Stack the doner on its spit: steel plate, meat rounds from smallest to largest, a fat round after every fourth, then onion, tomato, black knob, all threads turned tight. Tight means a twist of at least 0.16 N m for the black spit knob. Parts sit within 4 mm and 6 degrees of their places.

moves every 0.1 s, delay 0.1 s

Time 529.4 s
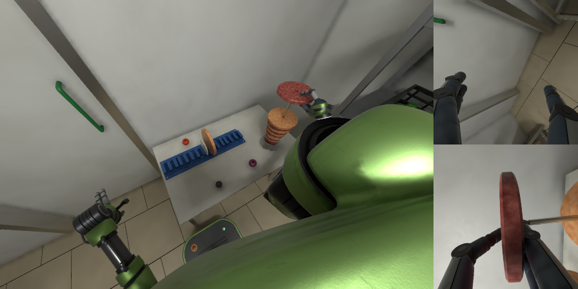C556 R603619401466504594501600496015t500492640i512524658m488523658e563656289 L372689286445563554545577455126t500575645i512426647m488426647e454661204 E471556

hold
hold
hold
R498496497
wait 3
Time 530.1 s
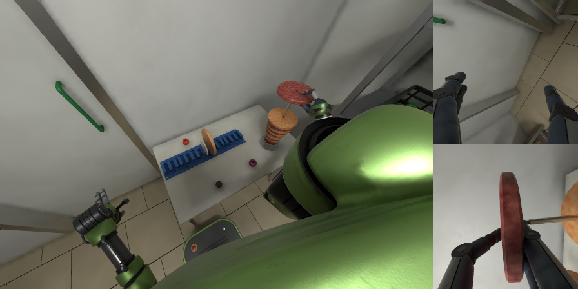C556 R603619401466505594502600496015t500492640i512524658m488523658e563657289 L372689286445563554545577455126t500575645i512426647m488426647e454661205 E471556

R499498498
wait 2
R499502497504500500500
R500506495506500500500
R500513495506500500500
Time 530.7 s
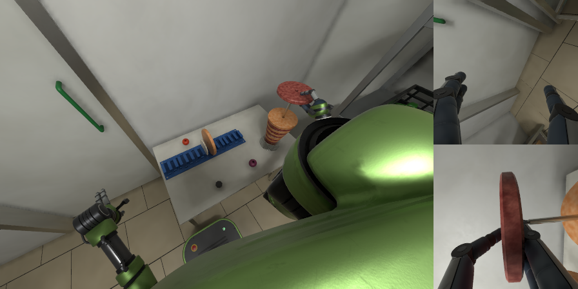C556 R603620401466502594502600498015t500492640i512524658m488523658e563657288 L372689286445563554545577455126t500575645i512426647m488426647e454661204 E471556

R501517496
R500521497
R500525498
R499534498501500500500
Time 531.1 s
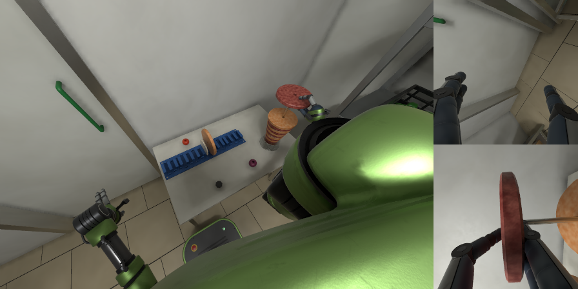C556 R603628400466500594502600501015t500492640i512524658m488523658e562657287 L372689286445563554545577455126t500575645i512426647m488426647e454661204 E471556

R499543498
R499550498
R499550498
R499543499
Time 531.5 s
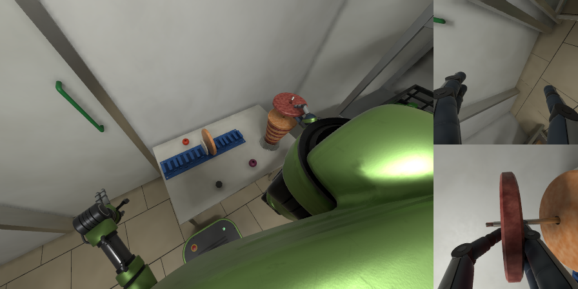C556 R603643400466499594502600501015t500492640i512524658m488523658e561658287 L372689286445563554545577455126t500575645i512426647m488426647e454661205 E471556

R499533499
R499524499
R500518498
R500511498
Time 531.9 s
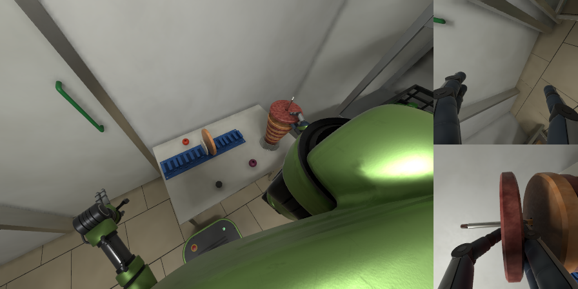C556 R603653400466499594502600501015t500492640i512524658m488523658e562657287 L372689286445563554545577455126t500575645i512426647m488426647e454661204 E471556

R500505498
hold
hold
hold
Rt500501498i500499500m500501500
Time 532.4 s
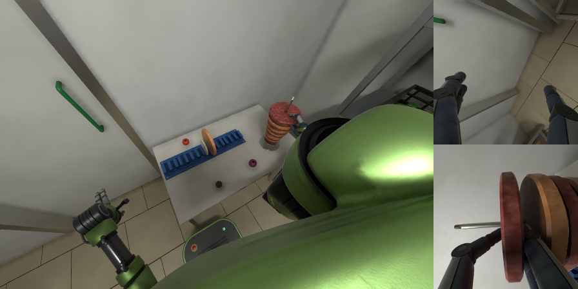C556 R603655400466500594502600501015t500492640i512524658m488523658e562657288 L372689286445563554545577455126t500575645i512426647m488426647e454661204 E471556

Rt500486500i500499500
Rt500488499i500499500
Rt500487499m500498500
Rt500496500
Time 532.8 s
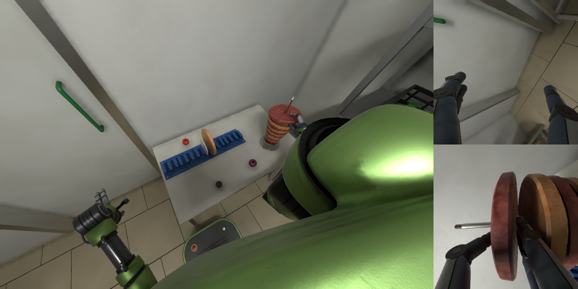C556 R603655400466499594502600501028t500481640i512526658m488526658e562657288 L372689286445563554545577455126t500575645i512426647m488426647e454661205 E471556

Rt500502501
Rt500505501
hold
hold
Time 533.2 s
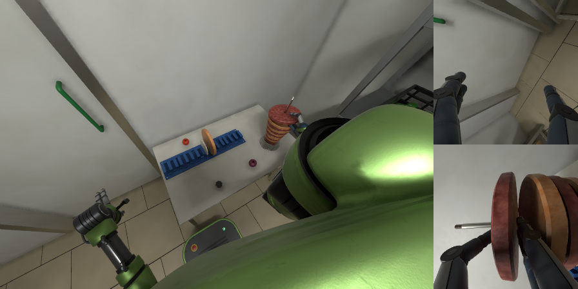C556 R603655400466499594502600501028t500482640i512527658m488527658e562657288 L372689286445563554545577455126t500575645i512426647m488426647e454661205 E471556

R502498489
R506499479
R510500468
R512499462
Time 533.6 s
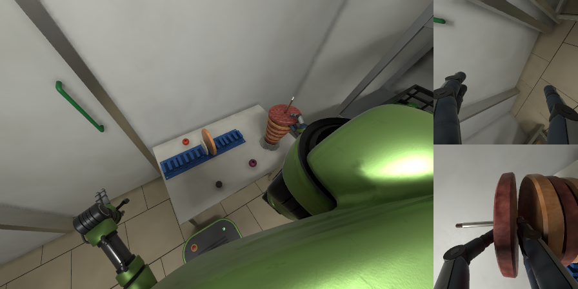C556 R605655397466499594502600501027t500483640i512527658m488527658e562658285 L372689286445564554545577455126t500575645i512426647m488426647e454661204 E471556

R512500461
R512501462t500501501
R510502466
R509502471
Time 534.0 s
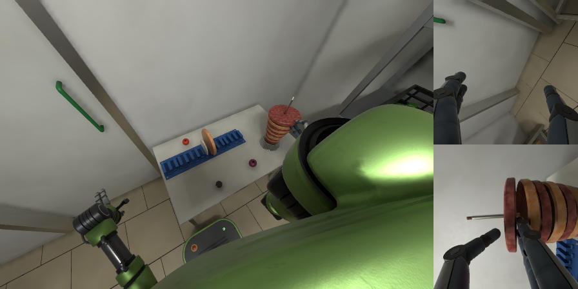C556 R609656385466499594502600501026t500483641i512527658m488526658e560659281 L372689286445563554545577455126t500575645i512426647m488426647e454661205 E471556

R505501480
Rt500499500
R500501496t500496502
Rt500494503
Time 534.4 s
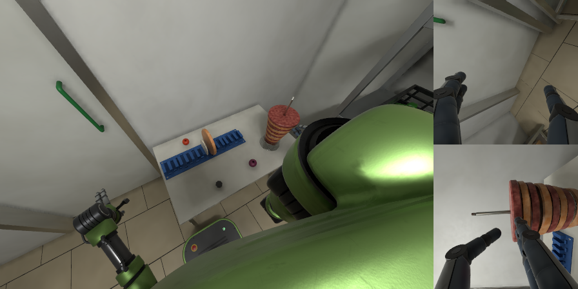C556 R611656379466499594502600502024t500483641i512524658m488524658e559659280 L372689286445563554545577455126t500575645i512426647m488426647e454661205 E471556

Rt500494503
Rt500496502
hold
R494500495500498497500t500499501
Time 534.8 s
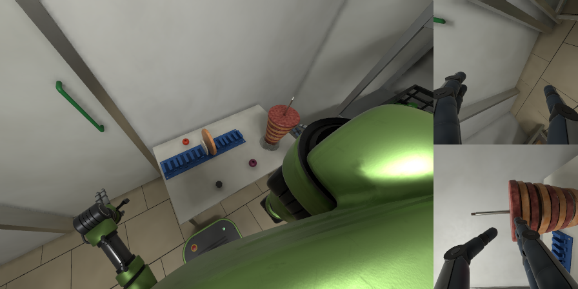C556 R611657379466499594502600502030t500477645i512524658m488524658e560659279 L372689286445563554545577455126t500575645i512426647m488426647e454661205 E471556

R487502491499496494500t500499501
R476505485498493489500
R466507480497490485500
R458505479496488481500
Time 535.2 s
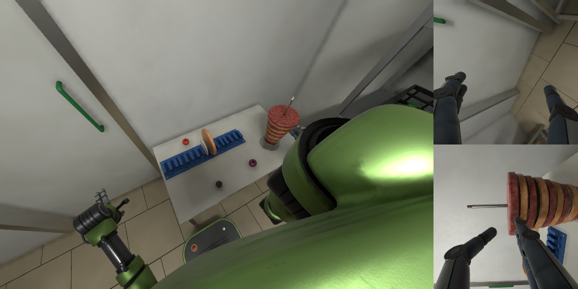C556 R604658375461504592512599500031t500476646i512524658m488524658e557660278 L372689286445563554545577455126t500575645i512426647m488426647e454661205 E471556

R452503481495487479500
R448499486493487479500
R446497492492488479500
R445494498492488479500
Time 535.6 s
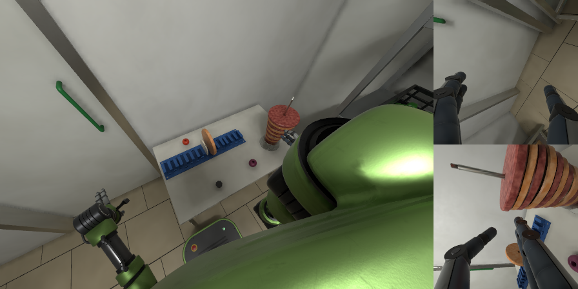C556 R588660370451521585535594497031t500476646i512524658m488524658e550661274 L372689286445563554545577455126t500575645i512426647m488426647e454661205 E471556

R445493503492488479500
R444493507492488479500
R445494509492489479500
R445496511492488479500
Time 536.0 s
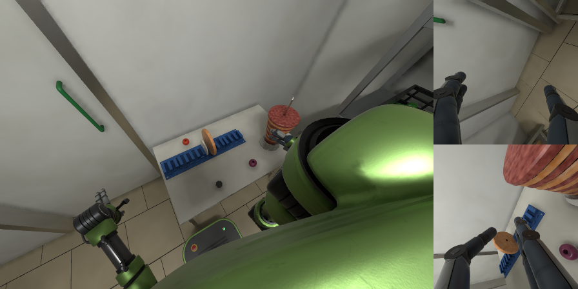C556 R570658372449541575557582494031t500476646i512524658m488524658e546662271 L372689286445563554545577455126t500575645i512426647m488426647e454661205 E471556

R445498512493488479500
R446500513493487480500
R446503513494487480500
R447505514494486480500
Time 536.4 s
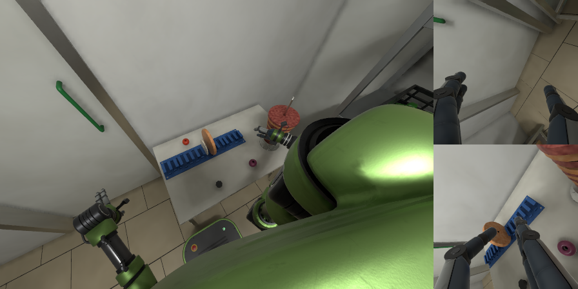C556 R552659376451559564576565498031t500476646i512524658m488524658e545662272 L372689286445563554545577455126t500575645i512426647m488426647e454661205 E471556

R447507514494486480500
R448508513494485480500
R448510513494485481500
R448511512495485481500
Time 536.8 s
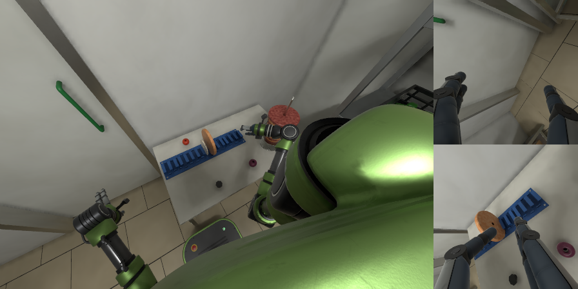C556 R534662380457574552588546508031t500476646i512524658m488524658e546661277 L372689286445563554545577455126t500575645i512426647m488426647e454661205 E471556

R447512511495485481500
R447513510495485481500
R447513509495484481500
R447514508495484481500
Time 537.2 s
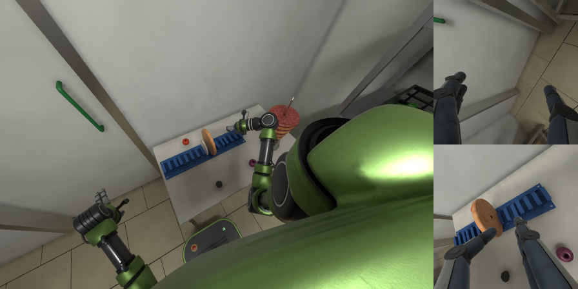C556 R517667383467585541594526521031t500476646i512524658m488524658e544660286 L372689286445563554545577455126t500575645i512426647m488426647e454661205 E471556

R447513506495484481500
R447513504495485481500
R447513501495485481500
R450518501495486482500
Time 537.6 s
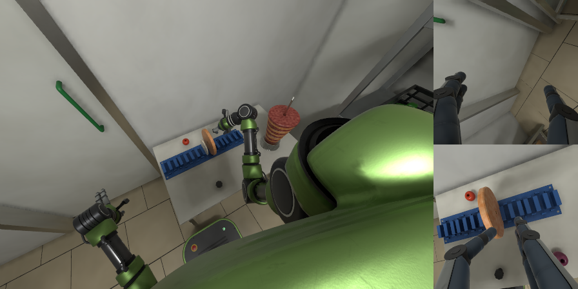C556 R498673385483594530592505539031t500476646i512524658m488524658e538657296 L372689286445563554545577455126t500575645i512426647m488426647e454661205 E471556

R455524501496487484500
R467535504497491489500
R478544507
R488548509499498498500
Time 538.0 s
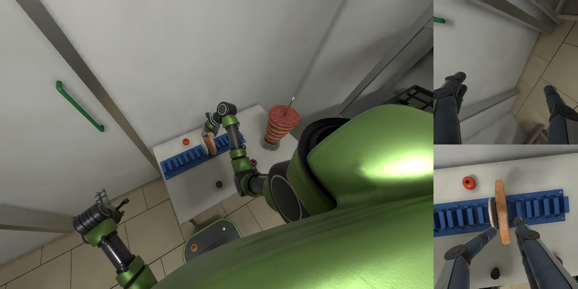C556 R488683386492596525588495548031t500476646i512524658m488524658e532655302 L372689286445564554545577455126t500575645i512426647m488426647e455661204 E471556

R493545509
R495537508
R495530505
R495520503
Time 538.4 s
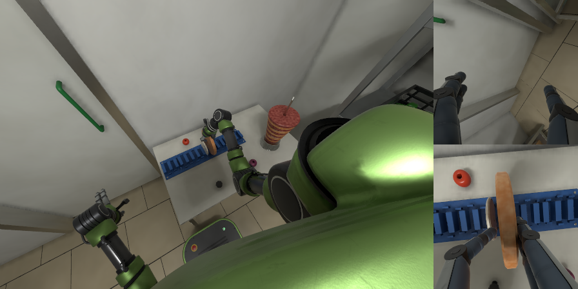C556 R485697389492597524587495548031t500476646i512524658m488524658e531654302 L372689286445563554545577455126t500575645i512426647m488426647e455661204 E471556

hold
hold
hold
hold
hold
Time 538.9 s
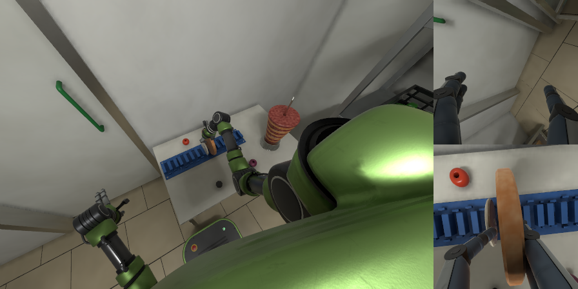C556 R484699389492597525587495548031t500476646i512524658m488524658e531654302 L372689286445563554545577455126t500575645i512426647m488426647e455661204 E471556

hold
R501500500
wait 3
Rt500513500
Rt500520495
Rt500525489
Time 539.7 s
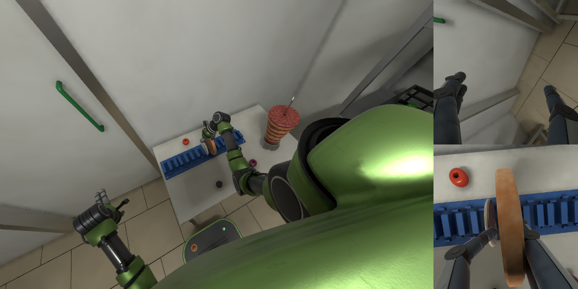C556 R484700390492597525587495548025t500482646i512524658m488524658e531654302 L372689286445563554545577455126t500575645i512426647m488426647e455661205 E471556

Rt500524487
Rt500523486
Rt500523485
Rt500523485
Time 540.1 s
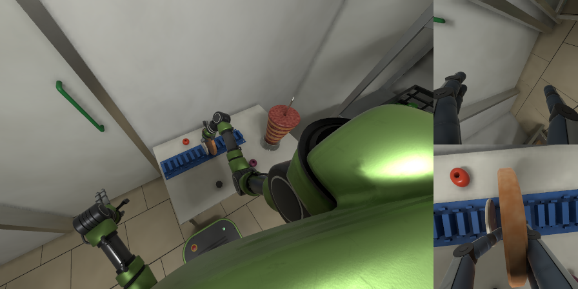C556 R484700389491597524587496549017t500492642i512526658m488526658e531654302 L372689286445563554545577455126t500575645i512426647m488426647e455661204 E471556

Ri500496500
Rt500521486m500496500
Ri500495500
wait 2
R501491498
R501482495
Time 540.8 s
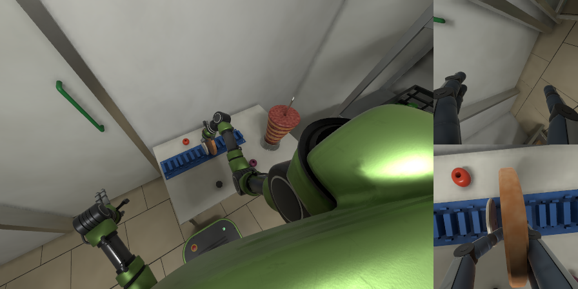C556 R484700389490597524587497549017t500493641i512527658m488527658e531654302 L372689286445563554545577455126t500575645i512426647m488426647e455661204 E471556

R504467493501501500500
R511454493500503503500
R524447495498506508500
R537445498496509514500
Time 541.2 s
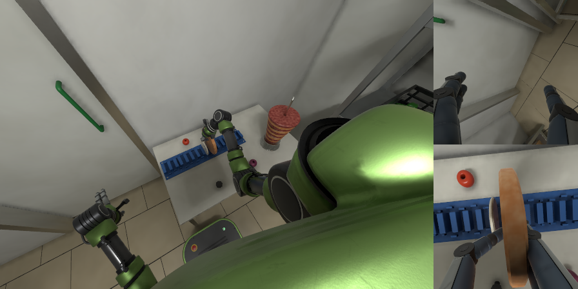C556 R485690387488597523588499547016t500495640i512528658m488528658e533655301 L372689286445564554545577455126t500575645i512426647m488426647e455661204 E471556

R545448500495510518500
R550448502496511520500
R552450502497511521500
R553452502498512521500
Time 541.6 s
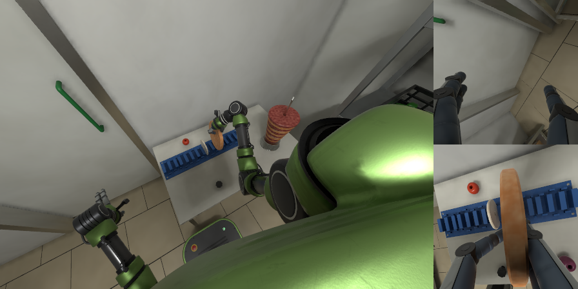C556 R499674388472594520591520536017t500497639i512531658m488531658e540655302 L372689286445563554545577455126t500575645i512426647m488426647e454661204 E471556

R554454502498512521500
R554454502499512521500
R555454502500512521500
R556455501501513521500
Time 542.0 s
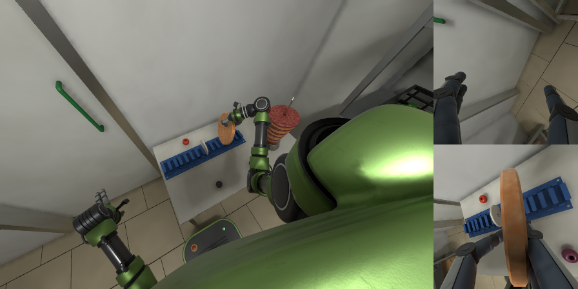C556 R516659389453585523588542523017t500498639i512531658m488532658e548655302 L372689286445563554545577455126t500575645i512426647m488426647e454661204 E471556

R557456500501513521500
R558456499502513521500
R558457499502512521500
R558458499503512522500
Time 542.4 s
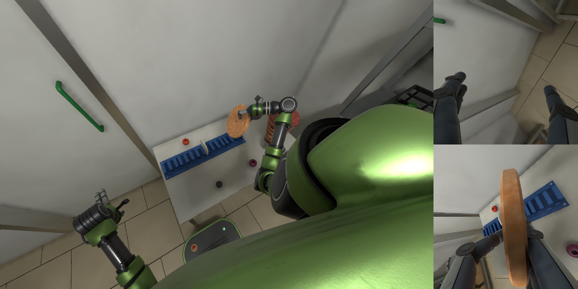C556 R535644390438572532577562511017t500499639i512532658m488533658e556654302 L372689286445563554545577455126t500575645i512426647m488426647e454661204 E471556

R558459498503512522500
R558460498504513522500
R558462498504513521500
R558464498504512521500
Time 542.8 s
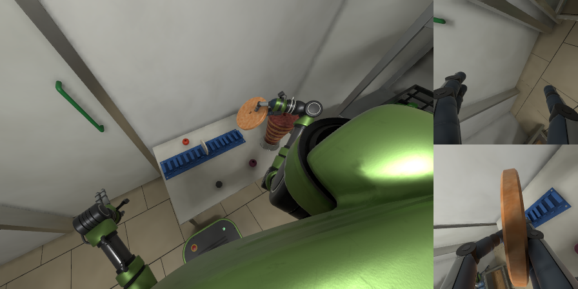C556 R554631391427554543561579503017t500499638i512533658m488534658e564652301 L372689286445563554545577455126t500575645i512426647m488426647e454661204 E471556

R558467499504512521500
R558470501504512522500
R558474503505512522500
R557478506505512522500
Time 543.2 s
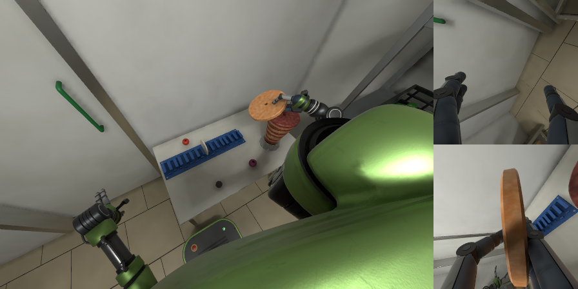C556 R573620392424534555540592499017t500499638i512533658m488534658e571650300 L372689286445563554545577455126t500575645i512426647m488426647e454661204 E471556

R556483509505513521500
R555489511505513521500
R553496514505514520500
R549501516504514519500
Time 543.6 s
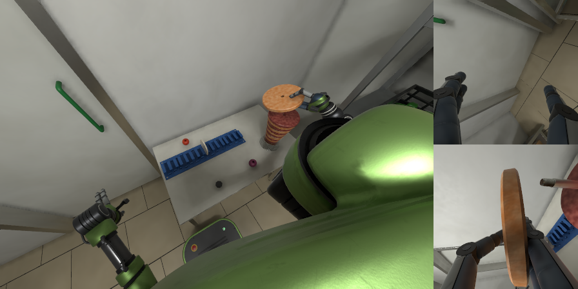C556 R592615396426513567517599500017t500500638i512534658m488534658e576648300 L372689286445563554545577455126t500575645i512426647m488426647e454661204 E471556

R539505516503512516500
R529506513502510512500
R516504507
R507501502
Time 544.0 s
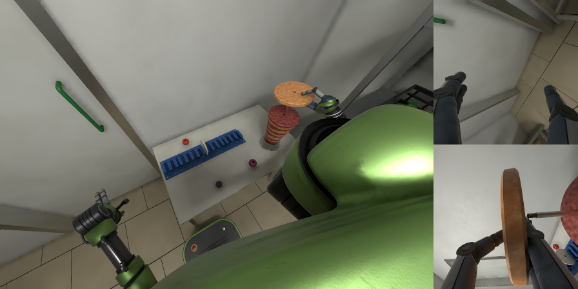C556 R605617401435499576500600502017t500500638i512534658m488534658e578647301 L372689286445563554545577455126t500575645i512426647m488426647e454661204 E471556

R501499499501501501500
hold
hold
R499498498501500501500
hold
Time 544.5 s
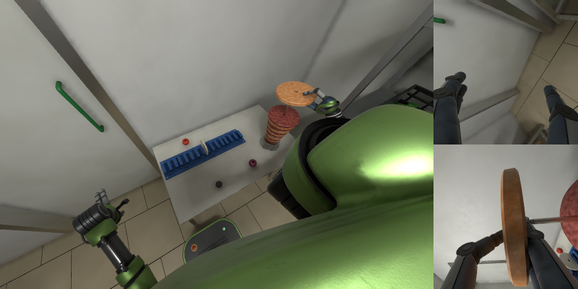C556 R606617402436498577499600502017t500500638i512534658m488534658e578647301 L372689286445563554545577455126t500575645i512426647m488426647e454661204 E471556

R499499498502500502500
R500502498502500504500
R500506499503500506500
R501509499503500507500
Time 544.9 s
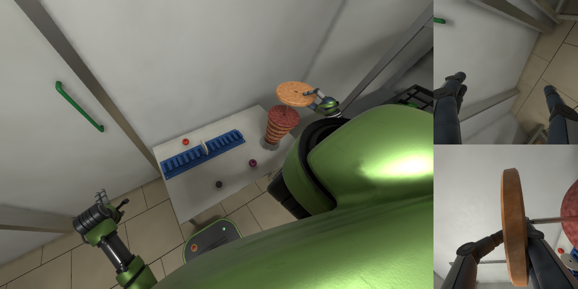C556 R606618402436495577496600503017t500500638i512534658m488534658e578647301 L372689286445563554545577455126t500575645i512426647m488426647e454661204 E471556

R500513499503500506500
R500516498
R499522498
R499529498
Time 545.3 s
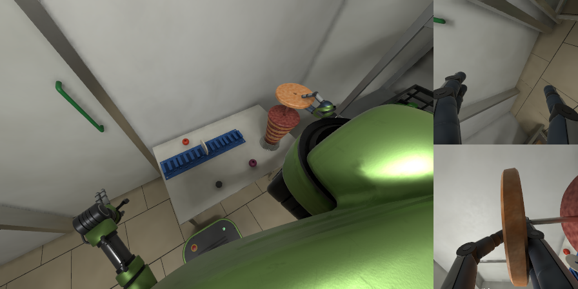C556 R607623402437490577490599505017t500500638i512534658m488534658e577648301 L372689286445563554545577455126t500575645i512426647m488426647e454661204 E471556

R499537498
R499544498
R499542499
R499535499
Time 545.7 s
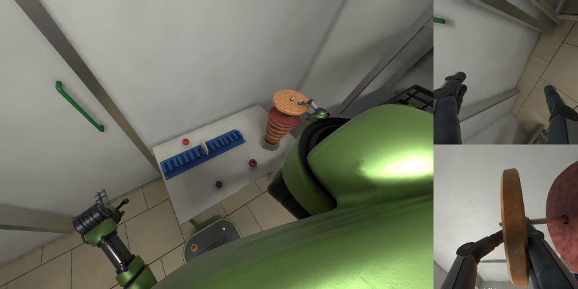C556 R607636402437490577490599505017t500500638i512534658m488535658e578647302 L372689286445563554545577455126t500575645i512426647m488426647e454661204 E471556

R499527498
R499521498
R500515498
R500508499
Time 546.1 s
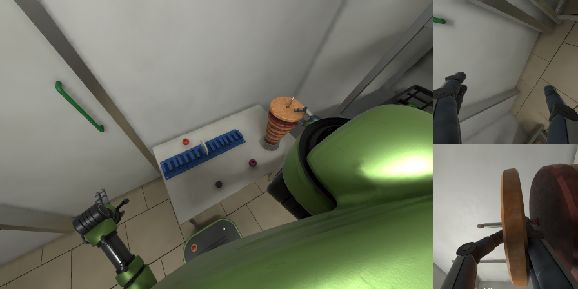C556 R607647402437490577490599505017t500500638i512534658m488535658e580646303 L372689286445563554545577455126t500575645i512426647m488426647e454661204 E471556

hold
hold
hold
hold
hold
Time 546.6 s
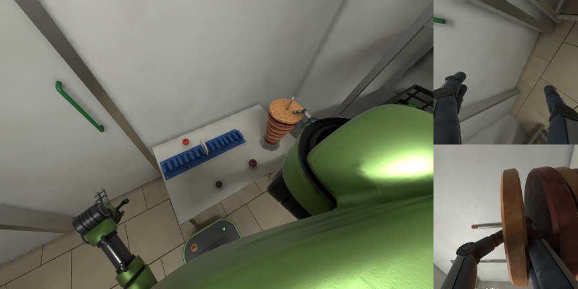C556 R607648402437490577490599505017t500500638i512534658m488535658e580645304 L372689286445563554545577455126t500575645i512426647m488426647e454661204 E471556

R499497498
hold
hold
R499497498
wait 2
R499497498t500481509i500501500m500501500
Rt500474510m500501500
